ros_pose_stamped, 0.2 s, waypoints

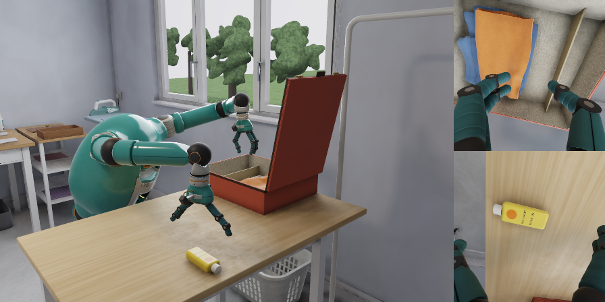R 618 -465 111, -1 0 -100, -98 22 1, 126, tips 0 -101 126, 12 102 128, -12 102 129. L 540 202 191, 10 -3 -99, -94 33 -11, 61, tips 0 40 145, 12 -38 147, -12 -38 147. Base. Camera 1080 -1417 624, -35 90 -25, 93 36 -1
right_pose: {position: {x: 0.6184, y: -0.4647, z: 0.1110}, orientation: {x: 0.626, y: -0.780, z: -0.003, w: 0.004}}
right_gripper: {position: 0.1261}
right_thumb: {thumb_x: 0.0000, thumb_y: -0.1012, thumb_z: 0.1259}
right_index: {index_x: 0.0115, index_y: 0.1024, index_z: 0.1284}
right_middle: {middle_x: -0.0115, middle_y: 0.1021, middle_z: 0.1287}
left_pose: {position: {x: 0.5401, y: 0.2015, z: 0.1907}, orientation: {x: -0.579, y: 0.814, z: -0.043, w: 0.031}}
left_gripper: {position: 0.0607}
left_thumb: {thumb_x: 0.0000, thumb_y: 0.0395, thumb_z: 0.1454}
left_index: {index_x: 0.0115, index_y: -0.0383, index_z: 0.1467}
left_middle: {middle_x: -0.0115, middle_y: -0.0382, middle_z: 0.1465}
base: {forward: 0.0000, left: 0.0000, turn_left: 0.000}

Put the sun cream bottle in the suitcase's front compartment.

right_pose: {position: {x: 0.6226, y: -0.4714, z: 0.1060}, orientation: {x: 0.609, y: -0.793, z: 0.001, w: 0.001}}
right_thumb: {thumb_x: 0.0000, thumb_y: -0.1020, thumb_z: 0.1252}
right_index: {index_x: 0.0115, index_y: 0.1026, index_z: 0.1283}
right_middle: {middle_x: -0.0115, middle_y: 0.1018, middle_z: 0.1289}
left_pose: {position: {x: 0.5399, y: 0.2016, z: 0.1908}, orientation: {x: -0.579, y: 0.813, z: -0.043, w: 0.031}}
left_thumb: {thumb_x: 0.0000, thumb_y: 0.0398, thumb_z: 0.1456}
left_index: {index_x: 0.0115, index_y: -0.0382, index_z: 0.1468}
left_middle: {middle_x: -0.0115, middle_y: -0.0383, middle_z: 0.1465}
base: {forward: 0.0000, left: 0.0001, turn_left: 0.000}
